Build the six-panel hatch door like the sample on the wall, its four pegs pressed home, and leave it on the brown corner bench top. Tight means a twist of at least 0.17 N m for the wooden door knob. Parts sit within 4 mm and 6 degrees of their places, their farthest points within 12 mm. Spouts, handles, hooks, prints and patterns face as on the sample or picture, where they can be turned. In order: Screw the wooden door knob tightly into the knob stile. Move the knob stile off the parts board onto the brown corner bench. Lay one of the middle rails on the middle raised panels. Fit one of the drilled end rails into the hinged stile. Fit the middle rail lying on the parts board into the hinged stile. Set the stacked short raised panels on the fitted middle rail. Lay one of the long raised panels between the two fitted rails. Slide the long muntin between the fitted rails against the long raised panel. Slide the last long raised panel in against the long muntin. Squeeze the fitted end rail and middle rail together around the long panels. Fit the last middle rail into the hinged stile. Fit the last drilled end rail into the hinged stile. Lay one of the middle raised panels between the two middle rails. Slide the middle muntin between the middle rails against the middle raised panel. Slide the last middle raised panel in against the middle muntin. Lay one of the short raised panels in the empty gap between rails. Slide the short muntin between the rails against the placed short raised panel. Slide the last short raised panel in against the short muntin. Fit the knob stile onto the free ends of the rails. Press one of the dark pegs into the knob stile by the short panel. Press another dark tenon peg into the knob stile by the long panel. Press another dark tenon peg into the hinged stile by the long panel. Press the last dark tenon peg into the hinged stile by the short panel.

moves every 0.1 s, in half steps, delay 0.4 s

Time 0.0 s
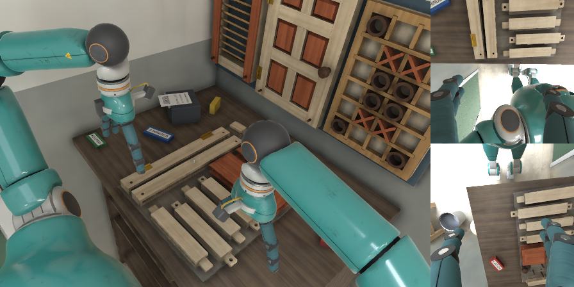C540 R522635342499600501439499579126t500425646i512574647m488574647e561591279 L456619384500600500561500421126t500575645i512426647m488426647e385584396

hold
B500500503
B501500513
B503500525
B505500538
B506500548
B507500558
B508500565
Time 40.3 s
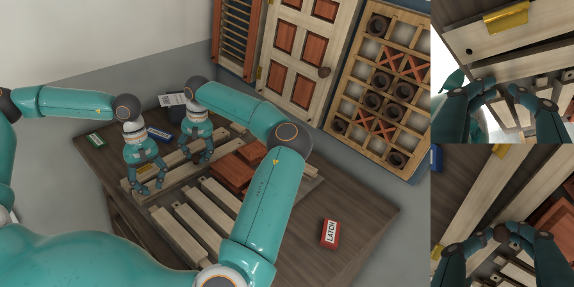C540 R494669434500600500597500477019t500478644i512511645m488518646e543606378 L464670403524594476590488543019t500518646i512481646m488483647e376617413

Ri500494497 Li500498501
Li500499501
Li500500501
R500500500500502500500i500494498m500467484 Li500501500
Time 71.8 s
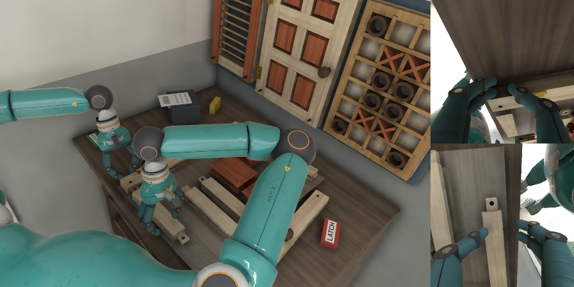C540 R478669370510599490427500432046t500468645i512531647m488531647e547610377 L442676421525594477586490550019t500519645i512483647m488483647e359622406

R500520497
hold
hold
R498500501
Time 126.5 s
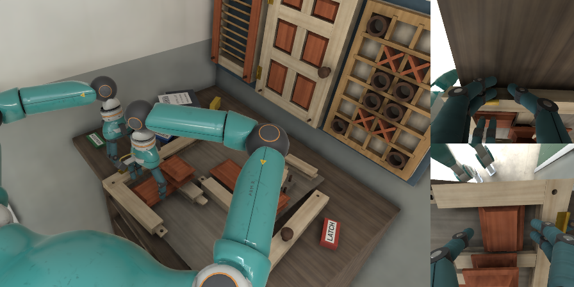C540 R462671405500600500427500568097t500442645i512556647m488556646e533613384 L441677434525594476568500573018t500518646i512483647m488483646e363623409

R562436516500504500500i500488500m500488500
R578454521501526502500t500504500i500488500m500488500
R584478522505548504500t500503500i500488500m500488500
R599494526507554502500t500505500i500488500m500488500e575494456
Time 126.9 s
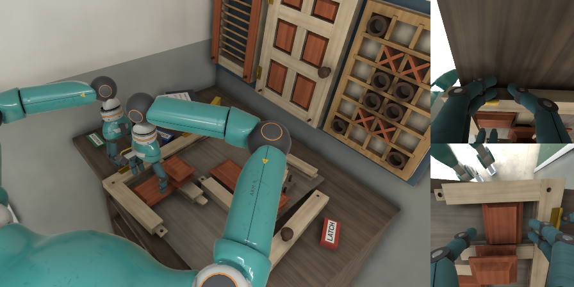C540 R463664405500600500427500568083t500450645i512550647m488550646e534610383 L441677434525594476568500573018t500518646i512483647m488483646e363623409

R613498530506550501500t500507500i500495500m500495500e576498451
R618500531504548502500t500511500i500495500m500495500e568502451
R618502531504546502500t500512500i500496500m500496500
R618500531506546501500t500502500
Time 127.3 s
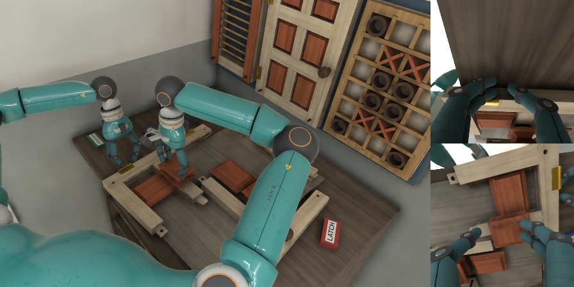C540 R481656410499600503445497584063t500456645i512536647m488536646e546607376 L441677434525594476568500573018t500518646i512483647m488483646e363623409

R618500531506546498500t500502500
R617500532506546498500t500503500i500497500m500498500
R617500532506546498500t500510498i500494499m500495499
R617500532506546498500t500502500i500499500m500499500e524502469
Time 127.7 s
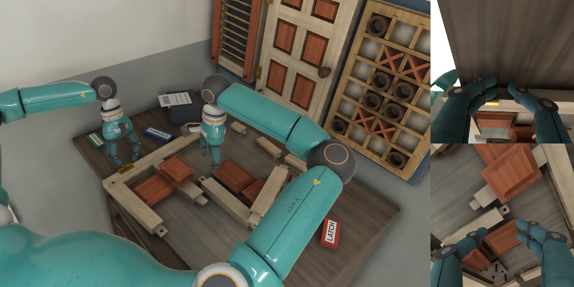C540 R507656418499600507479493598045t500467646i512530647m488530647e562608365 L441676434525594476568500573018t500518646i512483647m488483646e363623409

R617500532506544498500t500501500i500501500m500501500
R617498532505546496500t500498501
R616502531505548496500
R602506529506552495500
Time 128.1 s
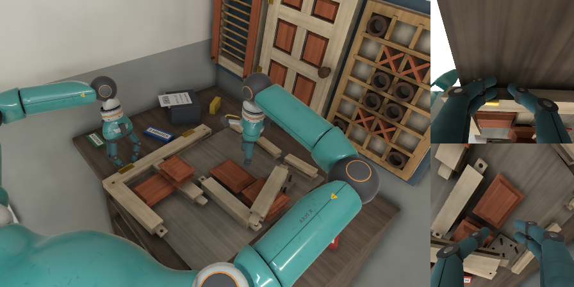C540 R534656425503599511515489598037t500472645i512526646m488527646e571610357 L441677434525594476568500573018t500518646i512483647m488483646e363623409

R586514525505554494500
R577532522504534495500e499512508
R567550520502512499500e502516506
R544550512
